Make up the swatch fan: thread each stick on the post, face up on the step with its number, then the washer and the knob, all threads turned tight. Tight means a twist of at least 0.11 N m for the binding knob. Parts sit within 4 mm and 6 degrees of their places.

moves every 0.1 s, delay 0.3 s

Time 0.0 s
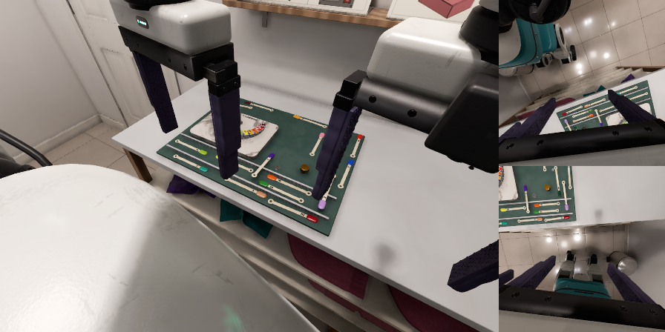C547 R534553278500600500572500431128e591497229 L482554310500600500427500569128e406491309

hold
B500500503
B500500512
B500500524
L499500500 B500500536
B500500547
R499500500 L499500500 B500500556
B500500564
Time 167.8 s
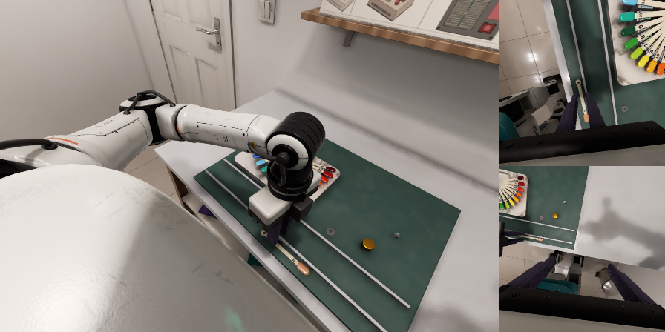C547 R572553250500600500572500431128e613508191 L516616305500600500573500568021e452563340

L500501500
hold
hold
L494502500497500503500
L489504500495500505500
L491506500495500505500
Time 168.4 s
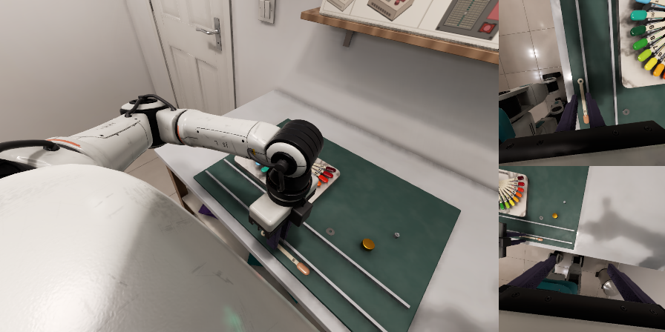C547 R572553250500600500572500431128e613508191 L516617305500600500571500570021e451564340

L495508500496500504500
L499509500
L500509500
L500507500
L500504500
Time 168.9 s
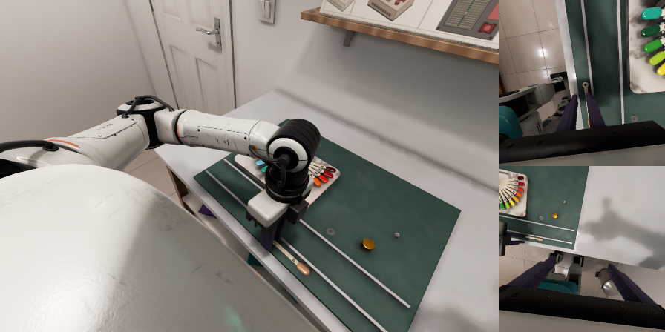C547 R572553250500600500572500431128e613508191 L512620305493599493571511570021e449565340

hold
hold
L498501498
L495501496
L493501494
L494501494
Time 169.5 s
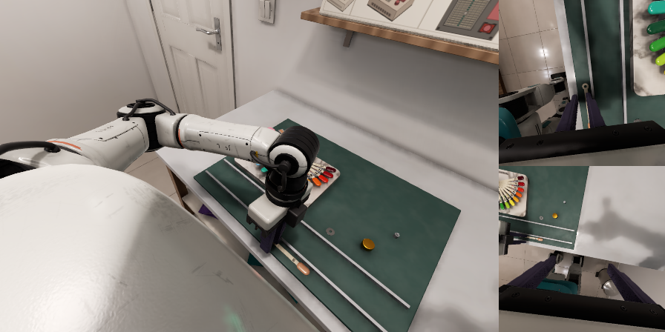C547 R572553250500600500572500431128e613508191 L512622305493599493571510570021e449566339

L496501496
L498500498
L499497499501500499500
L501494500503500497500
L505493505505500496500
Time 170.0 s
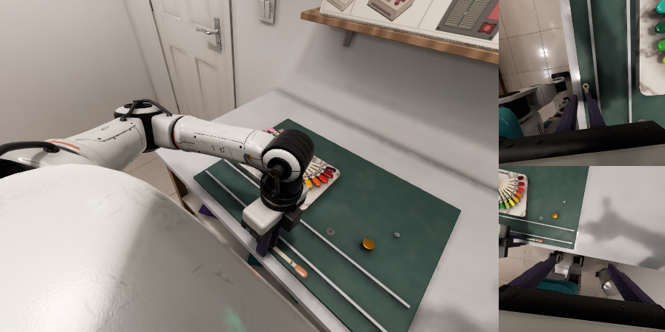C547 R572553250500600500572500431128e613508191 L510622303493599493571510570021e447566339

L508495508505500496500
L506498506503500497500
L502501502501500498500
hold
L500501500
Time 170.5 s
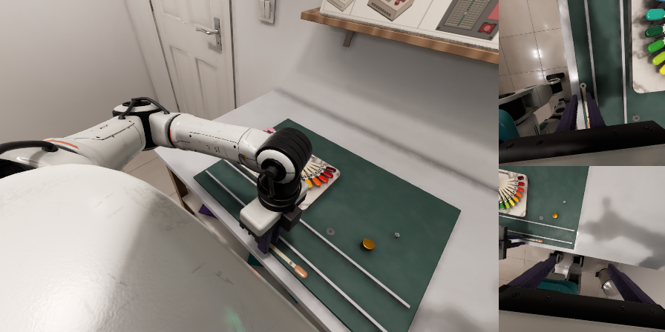C547 R572553250500600500572500431128e613508191 L512620304499600499571501570021e447565340

hold
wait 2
L500503500500498500500
L500507500500497500500
L499508500
L499506500
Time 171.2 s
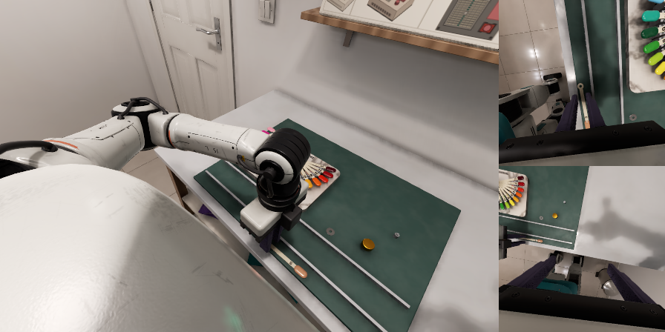C547 R572553250500600500572500431128e613508191 L512620305500600500571500570021e447565339

L500504500
hold
L500501500500500500479
hold
hold
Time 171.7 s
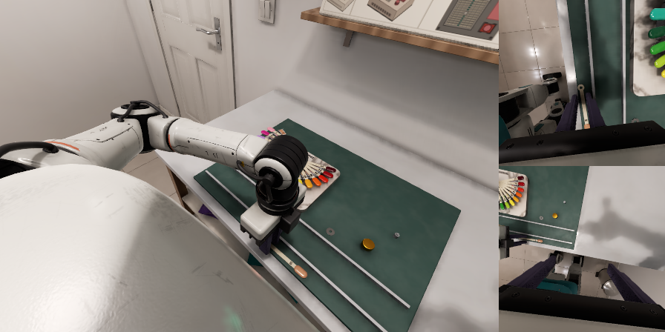C547 R572553250500600500572500431128e613508191 L512623305500600500569500572021e446566339

hold
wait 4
L500496500
L500489500
L501475501500501500500
L501462504500505500500
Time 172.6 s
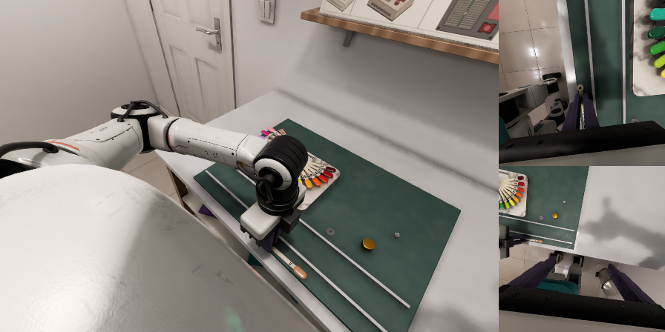C547 R572553250500600500572500431128e613508191 L512623305500600500569500572008e446566339

L503459512500517500500e504471510
L506464521500530500500e500460511
L508477529500541500500e496458508
L509490534500548500500e493472504
L510497537500551500500e496489501
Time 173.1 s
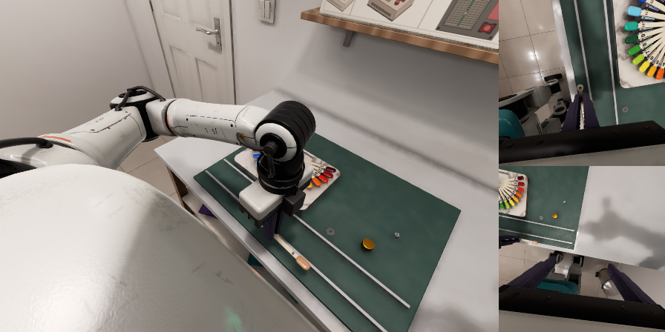C547 R572553250500600500572500431128e613508191 L513606309500600500581500558008e448554343

L510500537501551499500e498496500
L511500537501552499500e500498500
L510500537501552500500e501496501
L510501537501553500500
L511500538501554499500
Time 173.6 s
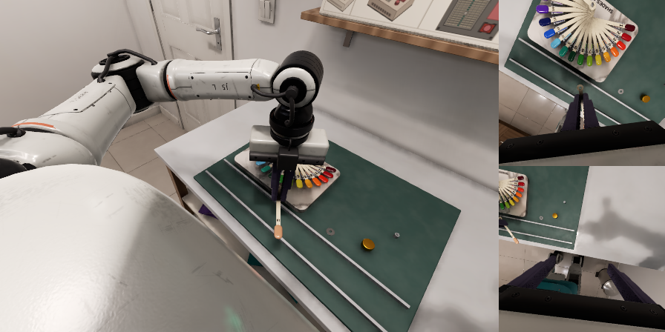C547 R572553250500600500572500431128e613508191 L518602327500600500596500472008e446546344

L511499538500555499500
L511500539500555500500
L511501538501554500500
L510500537501553499500
L510500536501553499500
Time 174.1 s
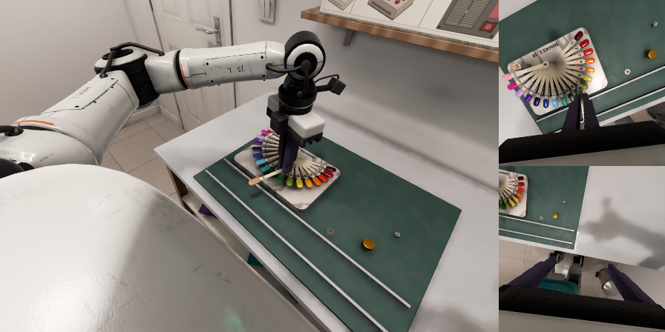C547 R572553250500600500572500431128e613508191 L524601348500600499527499404008e451544345

L510500536501553499500
L510500535501550500500
L509500532501545500500
L507500524501535500500
L504500515501521500500
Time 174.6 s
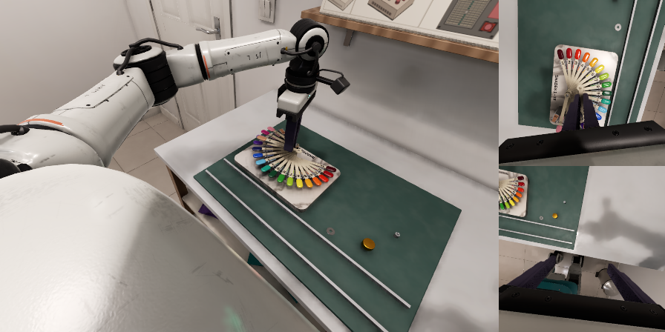C547 R572553250500600500572500431128e613508191 L529602368500600499435500424008e460542345

L502500507501510500500
L501501502
L500502500
hold
hold
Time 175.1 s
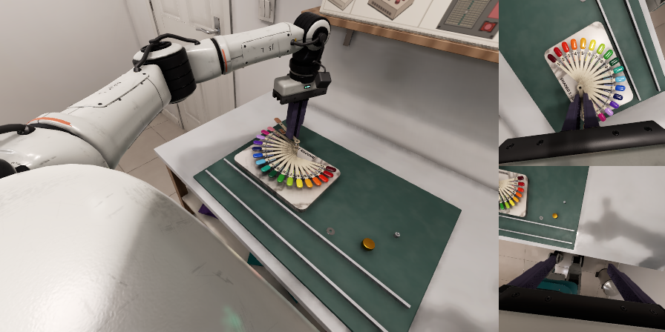C547 R572553250500600500573500431128e613508191 L532602378500600500408500460008e465541344

hold
L500501500
L500502500
L500504500
L500505500
L500508500
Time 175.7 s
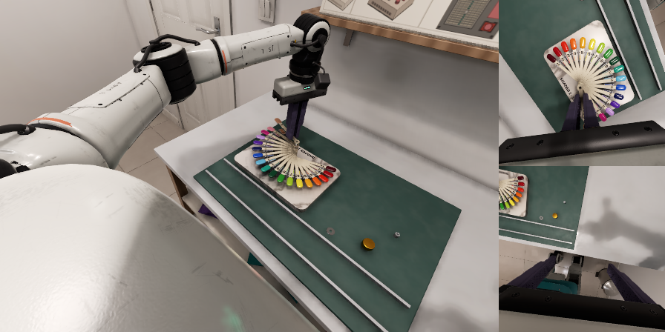C547 R572553250500600500572500431128e613508191 L532603378500600500408500460008e465541344

L500510500500501500524
L500507500
hold
hold
hold
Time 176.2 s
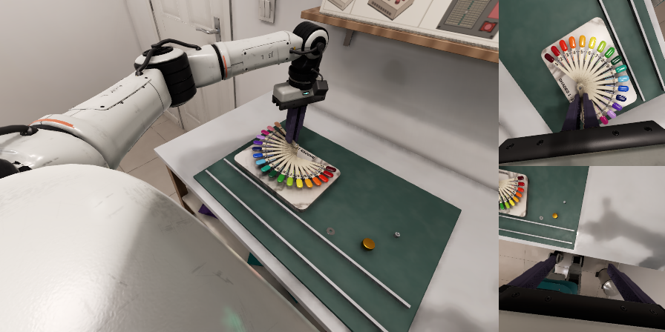C547 R572553250500600500572500431128e613508191 L532606378500600500408500461011e465543344

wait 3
L500494499500499500500
L501489496500496500500
L504487484500488500500
L507488471500479500500
L511492457500469500500
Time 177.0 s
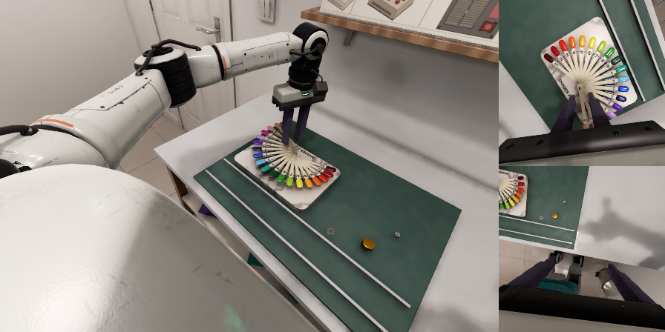C547 R572553250500600500572500431128e613508191 L532605377500600500408500460032e465542344

L514497447500461500500
L514502442499457500500
L515504440499455500500
L515509439499454500500e514506497
L516516439499454500500
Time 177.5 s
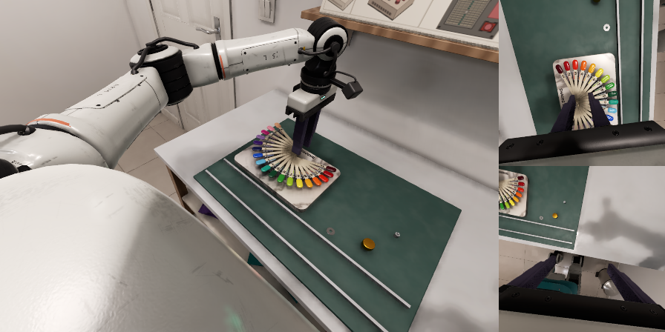C547 R572553250500600500572500431128e613508191 L538601353500600501448500414032e464543344

L515523440499454500500
L514527444500457500500
L512525453500464499500
L508518469499477499500
L504510485499488500500
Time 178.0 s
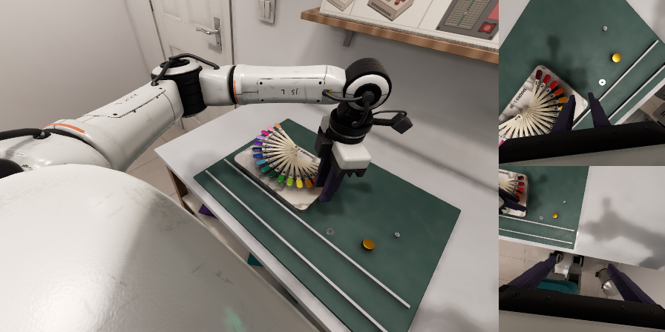C547 R572553250500600500572500431128e613508191 L545609323500600500522501402032e475550341

L501505495
L500502499
L500501501
hold
hold
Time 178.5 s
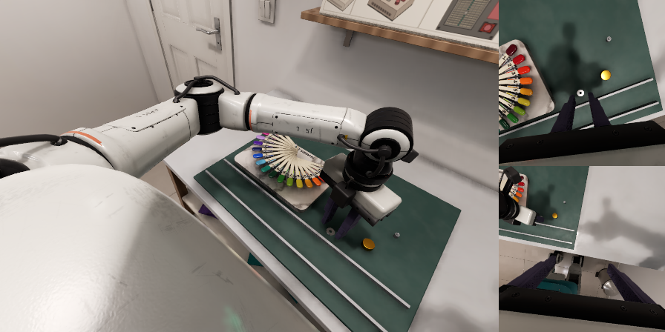C547 R572553250500600500572500431128e613508191 L548616312500600500550500414032e479554339

hold
L500506502
L500511503
L500513502
L500513501
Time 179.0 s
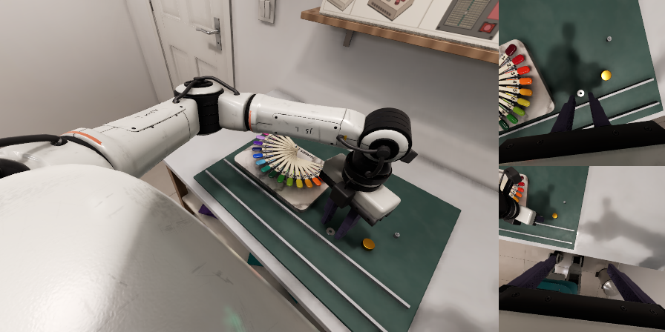C547 R572553250500600500572500431128e613508191 L548618312500600500550500414032e478555339

L500509500
L500505500
hold
hold
L500501500500499500468
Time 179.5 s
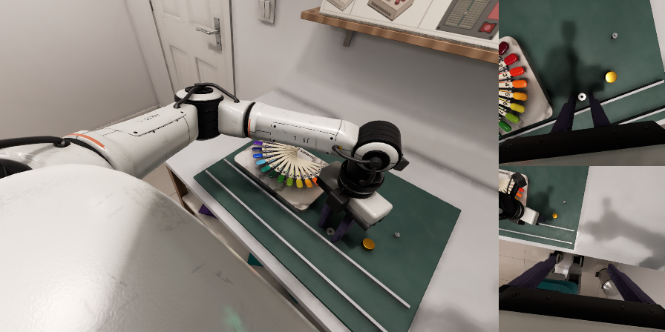C547 R572553250500600500572500431128e613508191 L548623313500600500550500413032e478557338

hold
L500501500500500500500
hold
hold
hold
hold
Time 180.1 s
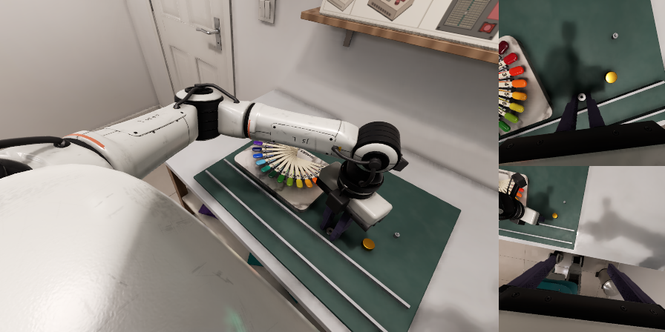C547 R572553250500600500572500431128e613508191 L548623313500600500551500414018e478557338

hold
L500496500
L500489501
L500474503500499500500
L498462508500496500500
L494459525500489500500
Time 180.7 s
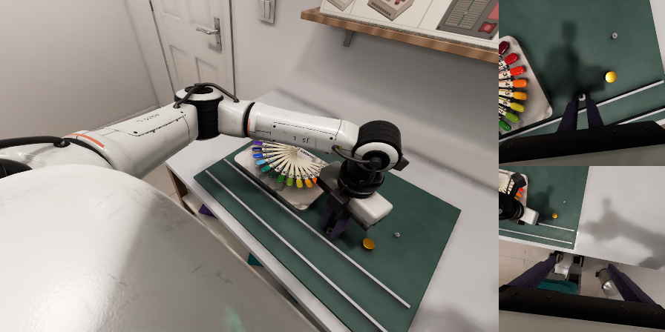C547 R572553250500600500572500431128e613508191 L548621313500600500551500414018e478556338

L489464543500482500500
L486477557500476500500
L484490565500472501500
L483498569500471500500
L484500568501471500500
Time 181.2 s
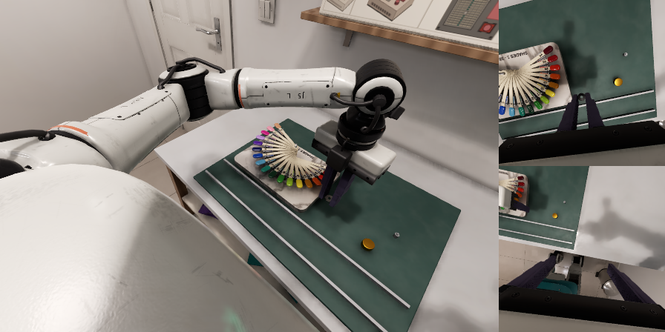C547 R572553250500600500572500431128e613508191 L543602334500600500575500434018e471547342

L485500564501473500500
L487500557501476500500
L491500539501484500500
L495500520502492500500
L499501508502497500500
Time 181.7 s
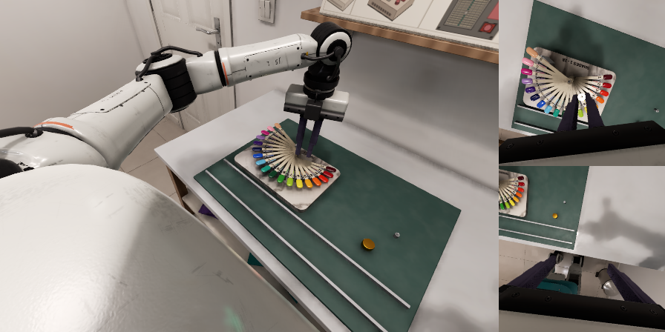C547 R572553250500600500572500431128e613508191 L535602365500600499597500474018e465545344

L500502502
hold
hold
L500501500
hold
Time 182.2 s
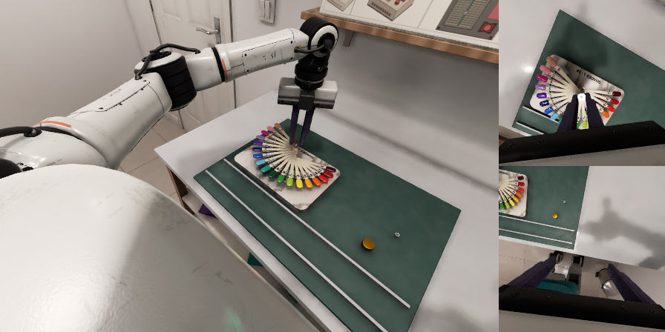C547 R572553250500600500572500431128e613508191 L534602371500600500598500482018e465545344

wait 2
L500501500
L500502500
L500503500
L500505500
L500507500
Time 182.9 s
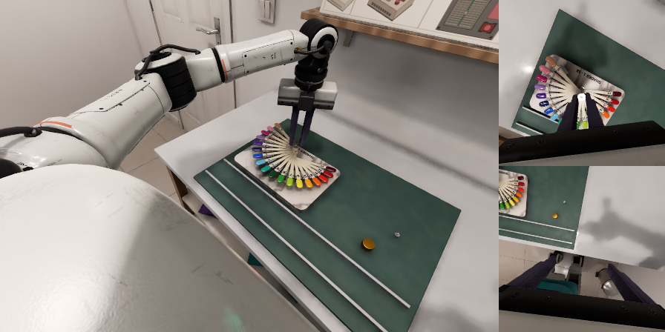C547 R572553250500600500572500431128e613508191 L534603371500600500598500482018e464545344

L500509500500500500520
L500506500
hold
hold
hold
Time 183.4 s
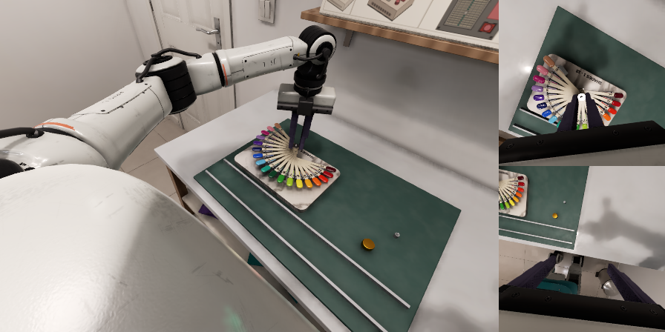C547 R572553250500600500572500431128e613508191 L534606371500600500598500482019e464546344

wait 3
L501494499500499500500
L503489495500498500500
L510487480500493500500
L518489464500487500500
L525494449500482500500
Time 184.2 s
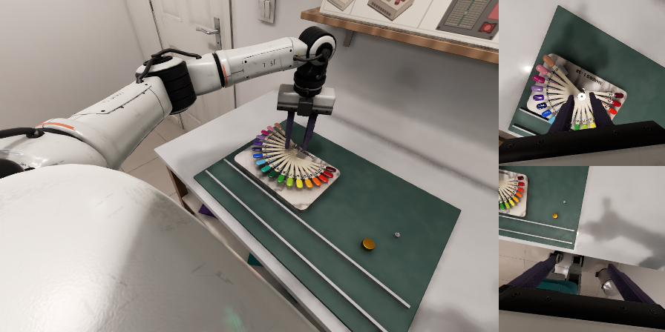C547 R572553250500600500572500431128e613508191 L534605370500600500599500483038e465546344

L529498439499478500500
L531501436499476500500
L531503436500476500500
L530510435500476501500
L531518436499476500500
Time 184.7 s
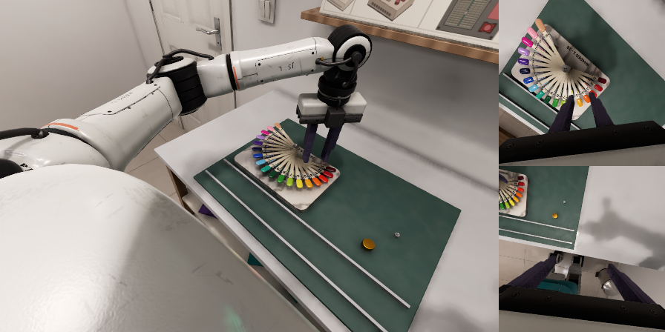C547 R572553250500600500572500431128e613508191 L546601346501600500599499513038e474547342

L530524439499477500500
L526525445499480500500
L518519462500486499500
L511511479500492499500
L504505491499496499500
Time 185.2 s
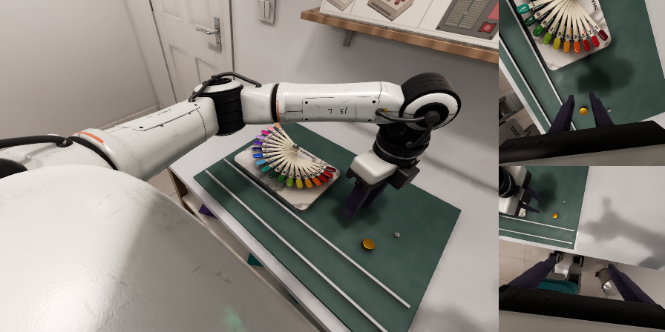C547 R572553250500600500572500431128e613508191 L563610311499600500584500554038e494555331

L501503498
hold
hold
hold
L500506501
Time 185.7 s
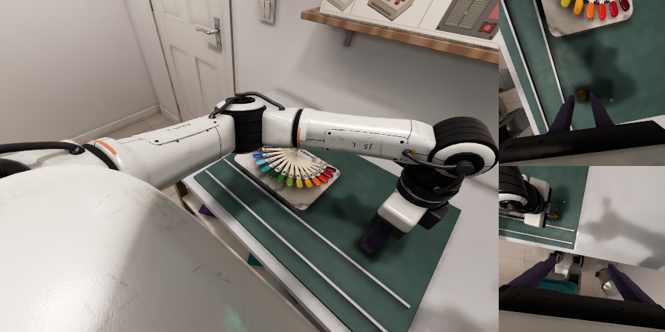C547 R572553250500600500572500431128e613508191 L567614303500600500577500563038e497557328

L499513502
L499515502
L500513501
L500510500
L500505500
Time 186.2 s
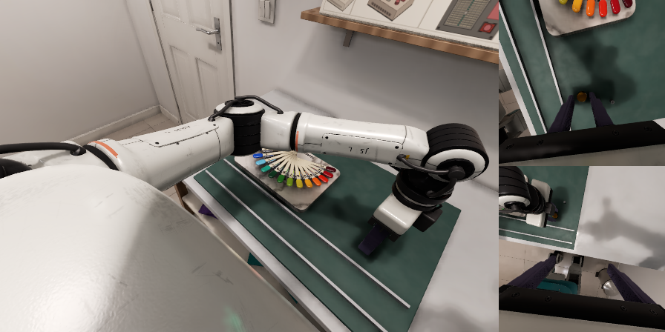C547 R572553250500600500572500431128e613508191 L567619303500600500578500563038e496559328

L500502500
hold
L500500500500500500462
hold
hold
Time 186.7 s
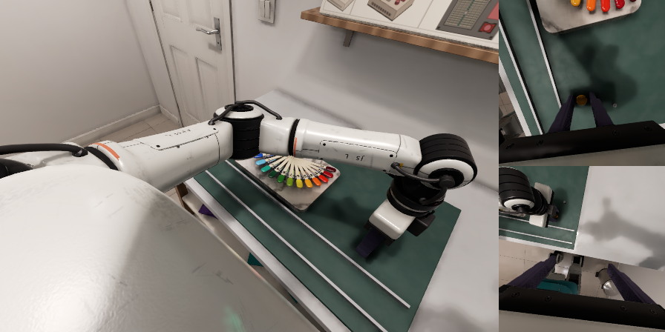C547 R572553250500600500572500431128e613508191 L567622303500600500578500563038e496560328

hold
hold
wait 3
L500495500
L500488500
L499474503500499500500
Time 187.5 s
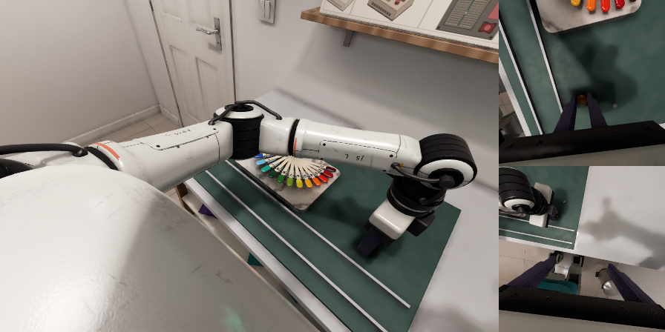C547 R572553250500600500572500431128e613508191 L567622303500600500578500563025e496560328

L496463508500497501500
L489460523500492501500
L481465540500486500500
L474477554500481500500
L470490561500478501500
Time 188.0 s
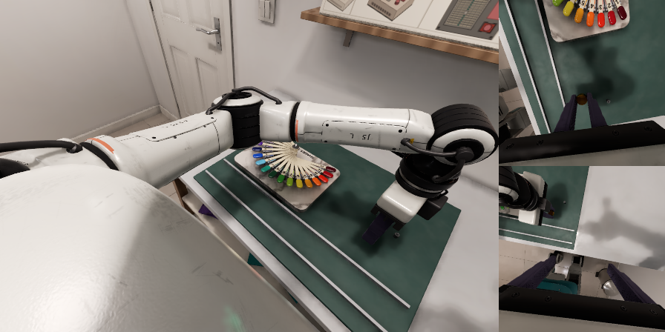C547 R572553250500600500572500431128e613508191 L565607308500600500574500568025e494553331

L470498563500477500500
L470500564500477500500
L470500564500477500500
L470500563501477501500
L472500559501478500500
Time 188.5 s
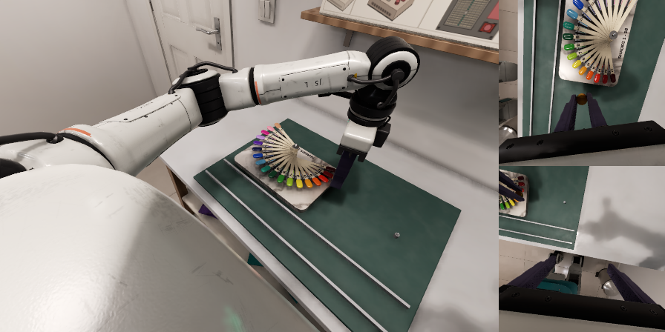C547 R572553250500600500572500431128e613508191 L549601341500600499541500591025e476550341

L475500553501481500500
L482500536501487500500
L491500519501493500500
L497500507
L500501502
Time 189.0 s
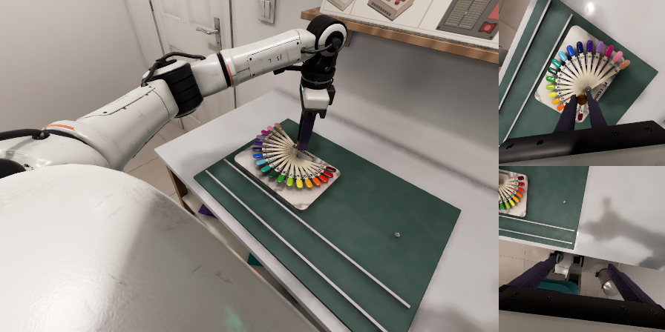C547 R572553250500600500572500431128e613508191 L535601369500600499505501600025e466547343

hold
hold
hold
L500501499
L500502500
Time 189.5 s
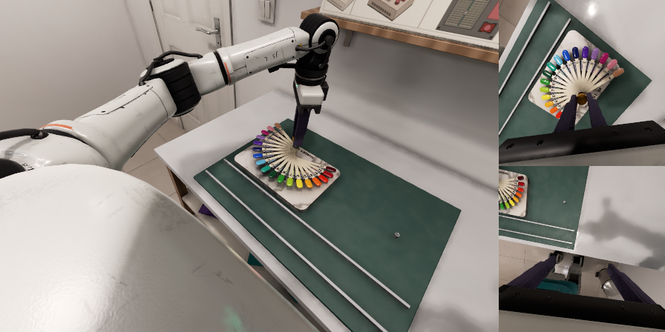C547 R572553250500600500572500431128e613508191 L534601372500600500503500600025e466547343

L500504500
L500504500
L500504500
L500504500
L500503500
hold
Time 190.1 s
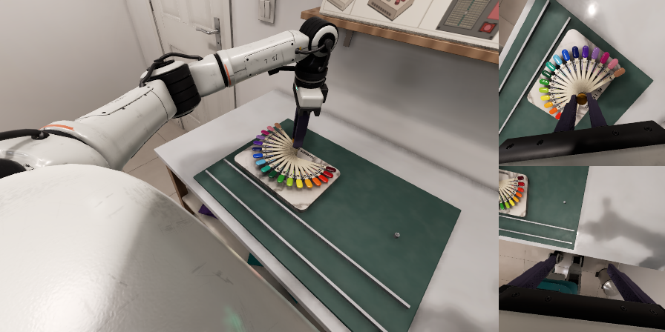C547 R572553250500600500572500431128e613508191 L534603372500600500503500600025e466548343

L500501500
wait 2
L500501500500524500500
L500501500500548500500
L499501500500557500500
L500501500500558500500
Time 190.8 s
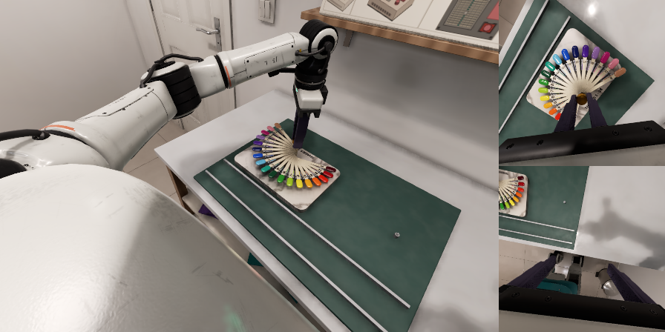C547 R572553250500600500572500431128e613508191 L535603372500600500517500598025e466548343

L500501500500558500500
L500501500500558500500
L500501500500559500500
L500501500501559500500
L500501500501558500500
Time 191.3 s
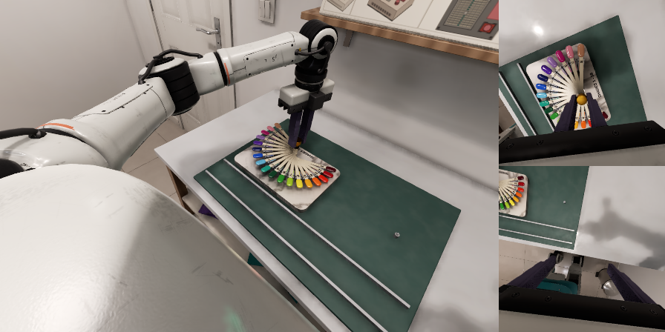C547 R572553250500600500572500431128e613508191 L535604372500600500595500531025e466546344

L500501500500558500500
L500501500500558500500
L500501500500558500500
L500501500500559500500
L500501500500559500500
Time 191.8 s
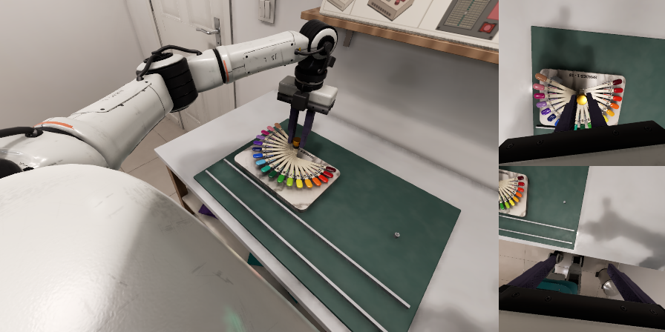C547 R572553250500600500572500431128e613508191 L534604372500600500571500429025e465545344

L500501500500558500500
L500501500500558500500
L500501500500559500500
L500501500501559500500
L500501500501558500500
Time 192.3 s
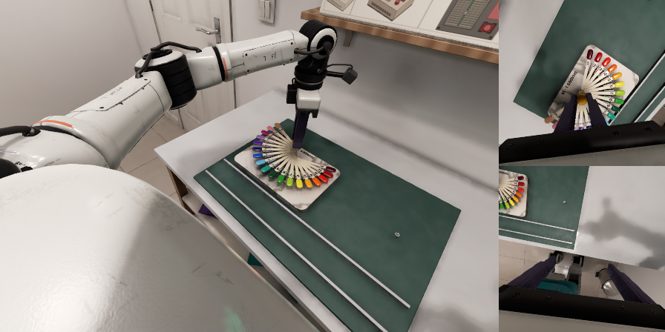C547 R572553250500600500572500431128e613508191 L534604372500600500469500405025e465544344

L500501500500558500500
L500501500500558500500
L500501500500558500500
L500501500500558500500
L500501500500559500500
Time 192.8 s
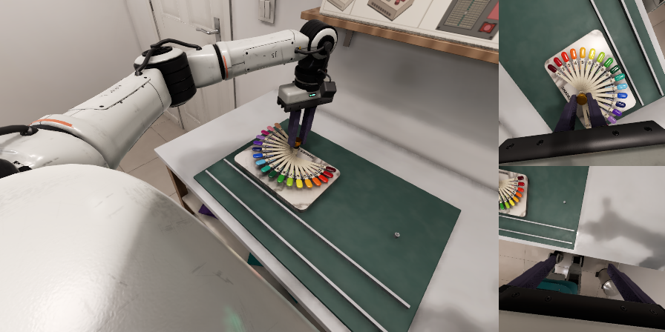C547 R572553250500600500572500431128e613508191 L534604372500600500401500485025e465543344

L500501500500559500500
L500501500500554500510
L500501500500534500500
hold
hold
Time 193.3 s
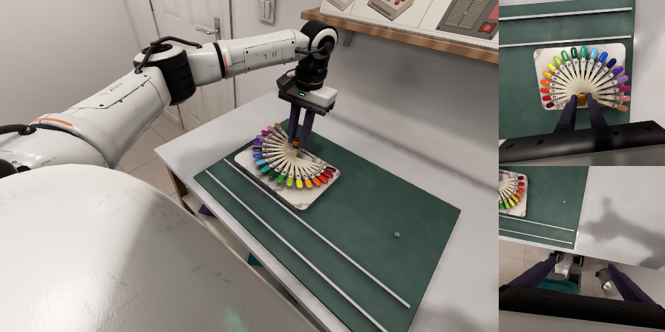C547 R572553250500600500572500431128e613508191 L535604372500600500440500580025e465542344

L500500500500496500500
L500499500500475500500
L500499500500453500500
L500500500500443500500
L500500500500441500500
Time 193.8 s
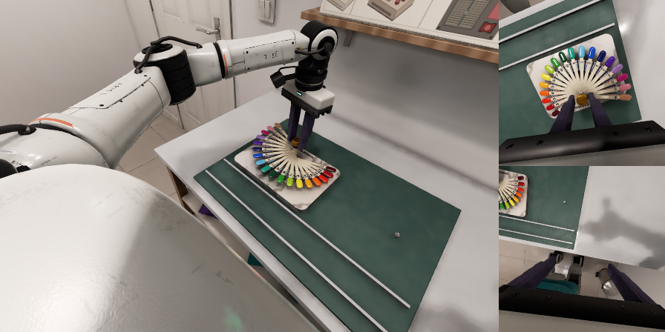C547 R572553250500600500572500431128e613508191 L534604372500600500436500577035e465542344

L500500500500441500500
L500500500500441500500
L500500500500441500500
L500500500500441500500
L500500500500441500500
